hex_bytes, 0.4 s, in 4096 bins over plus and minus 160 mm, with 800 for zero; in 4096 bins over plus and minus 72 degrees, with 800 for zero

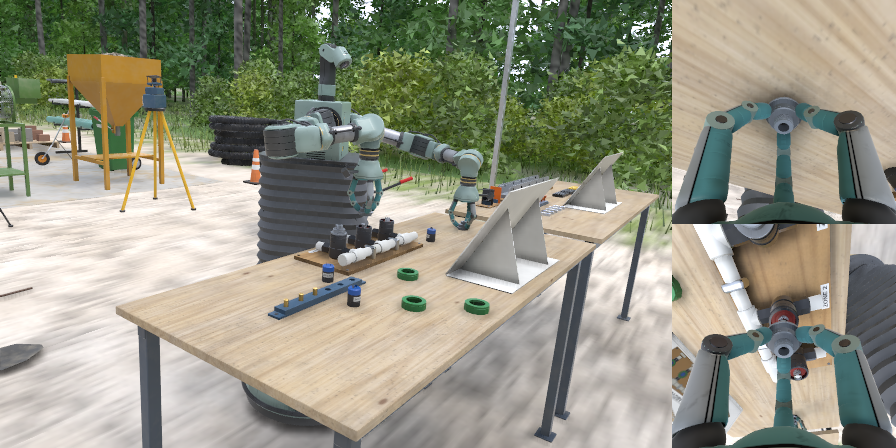R 111 338 1601, 1 100 2, -14 -2 99, 32, tips 0 -24 145, 21 12 146, -21 12 146. L 515 460 1982, 0 100 0, 42 0 -91, 32, tips 0 23 146, 21 -13 146, -21 -13 147. Base. Camera 484, 1 24 97, 100 -6 0

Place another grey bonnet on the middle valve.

80F7FB968800800800E16800800800800800800800800800800800800800800800E08800800800800800800800800800800800800
